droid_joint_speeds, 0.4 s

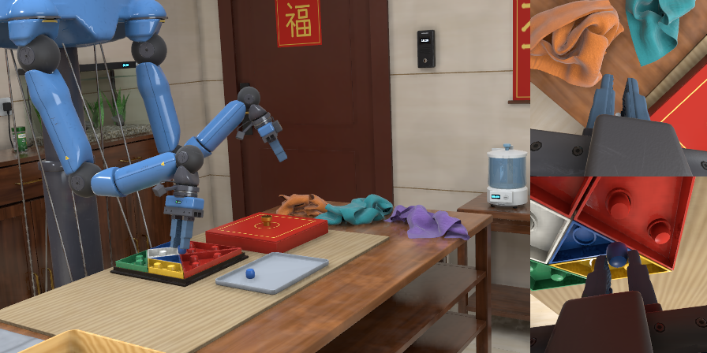R joints -17 11 95 -18 -110 -79, 486 -155 904, 1 -29 -96, 100 2 1, 22. L joints 35 2 130 0 -106 -2, 413 454 1036, 35 26 -90, 55 -83 -2, 13. Torso joints 747. Base. Camera 1698 -1468 1386, -57 80 -18, 82 57 -6

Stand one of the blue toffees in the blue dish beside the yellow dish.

[-0.05, -0.23, 0.27, 0.00, -0.06, 0.08, 1.00, 0.00, 0.00, 0.00, 0.00, 0.00, 0.00, 0.86, 0.000, 0.000, 0.000, 0.000]
